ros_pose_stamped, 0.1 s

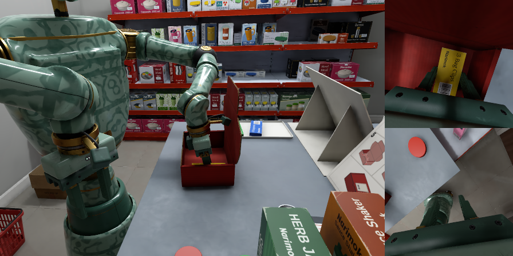R 468 -246 996, 0 0 -100, 4 -100 0, 46. L 503 116 882, 17 11 -98, 57 -82 1, 54. Base. Camera 826 -420 1301, -53 74 -41, 82 57 -3
right_pose: {position: {x: 0.4683, y: -0.2462, z: 0.9960}, orientation: {x: -1.000, y: -0.021, z: 0.001, w: 0.001}}
right_gripper: {position: 0.0463}
left_pose: {position: {x: 0.5025, y: 0.1161, z: 0.8819}, orientation: {x: -0.949, y: -0.297, z: -0.099, w: 0.025}}
left_gripper: {position: 0.0541}
base: {forward: 0.0000, left: 0.0000, turn_left: 0.000}

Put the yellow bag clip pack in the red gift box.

right_pose: {position: {x: 0.4683, y: -0.2462, z: 0.9960}, orientation: {x: -1.000, y: -0.021, z: 0.001, w: 0.000}}
left_pose: {position: {x: 0.5030, y: 0.1161, z: 0.8774}, orientation: {x: -0.949, y: -0.297, z: -0.099, w: 0.025}}
left_gripper: {position: 0.0691}
